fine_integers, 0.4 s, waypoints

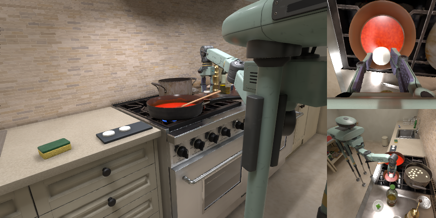R 877 -134 1002, -6 1 -100, 90 44 -5, 46. Base. Camera -206 433 1224, 94 -22 -27, -25 -97 -6
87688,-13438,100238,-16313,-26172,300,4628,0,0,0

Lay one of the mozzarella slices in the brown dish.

87617,-13491,99247,-16387,-26273,229,4506,-23,7,1
